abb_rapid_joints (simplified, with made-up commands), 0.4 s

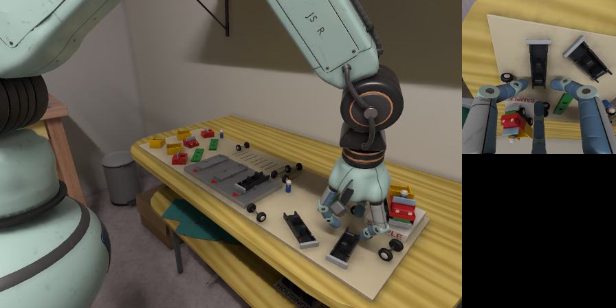R joints 42 41 96 28 33 -132, 434 -352 59, 22 3 -97, 36 93 11, 43, tips 0 -30 147, 26 15 146, -25 14 146. Torso joints 290. Base. Camera -1 -508 384, 59 69 -41, 75 -66 -2
MoveAbsJ [42.1,40.6,96.1,27.5,32.7,-132.4], v10, fine, tool0;
g_MoveTo 43.1;
Set_thumb [0.0,-29.9,146.6];
Set_index [25.9,15.1,146.3];
Set_middle [-25.0,14.4,146.2];
Set_torso [290.2];
Set_base [0.0,0.0,0.0];

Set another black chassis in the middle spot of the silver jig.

MoveAbsJ [41.9,43.9,95.8,29.8,30.0,-134.8], v80, fine, tool0;
g_MoveTo 43.0;
Set_thumb [0.0,-29.5,146.4];
Set_index [25.3,14.6,146.1];
Set_middle [-24.6,14.9,146.3];
Set_base [-0.1,0.1,0.0];
